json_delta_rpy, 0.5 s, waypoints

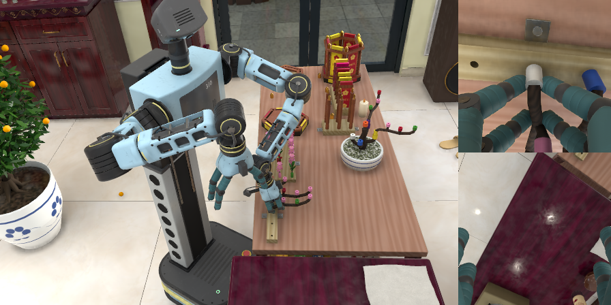R 455 -288 465, 0 0 -100, 47 88 0, 112, tips 19 -66 131, 19 66 131, -19 66 131, -19 -66 131. L 375 34 50, 22 17 -96, -58 81 1, 8, tips 18 11 130, 19 -13 131, -19 -8 131, -19 13 130. Base. Camera 907 -858 1197, -49 59 -64, 82 57 -9

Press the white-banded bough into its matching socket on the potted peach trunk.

{"right": {"position": {"x": -0.3, "y": -0.1, "z": 0.1}, "ring": {"ring_x": 0.0, "ring_y": 0.1, "ring_z": 0.0}}, "left": {"position": {"x": 7.2, "y": 36.1, "z": 73.9}, "rotation": {"roll": -4.1, "pitch": 1.2, "yaw": 15.1}, "grip": 0.00, "thumb": {"thumb_x": 0.7, "thumb_y": -16.8, "thumb_z": -7.9}, "index": {"index_x": 0.0, "index_y": 26.5, "index_z": -14.5}, "middle": {"middle_x": 0.0, "middle_y": 22.4, "middle_z": -13.4}, "ring": {"ring_x": 0.0, "ring_y": -22.3, "ring_z": -11.4}}}
